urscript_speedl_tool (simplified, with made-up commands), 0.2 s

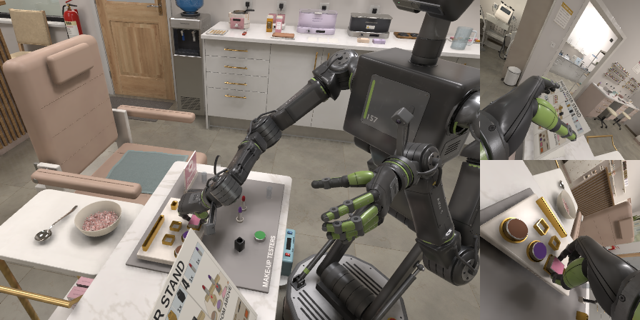R -123 688 697, 4 93 36, -98 -4 20, 16, tips 15 25 124, 15 68 126, 7 45 64, -10 43 57, -22 42 52. L 151 359 414, -96 29 2, 7 17 98, 96, tips 15 12 123, 21 -106 124, 4 -106 125, -13 -107 122, -28 -104 102. Base. Camera 738, 1 56 83, 100 -2 0

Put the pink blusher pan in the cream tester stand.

right: speedl(in_tool([0.002, -0.001, 0.005, 0.00, 0.00, 0.00]), a=5)
right: rq_move(213)
right: set_thumb([-0.001, -0.026, 0.002])
right: set_index([-0.001, 0.029, 0.005])
right: set_middle([0.000, 0.005, -0.007])
right: set_ring([0.000, 0.002, -0.005])
right: set_little([-0.005, 0.000, -0.002])
left: speedl(in_tool([0.000, 0.000, 0.000, 0.00, 0.00, 0.00]), a=5)
left: rq_move(0)
left: set_thumb([0.000, 0.000, 0.000])
left: set_index([0.000, 0.000, 0.000])
left: set_middle([0.000, 0.000, 0.000])
left: set_ring([0.000, 0.000, 0.000])
left: set_little([0.000, 0.000, 0.000])
set_base([0.000, 0.000, 0.00])
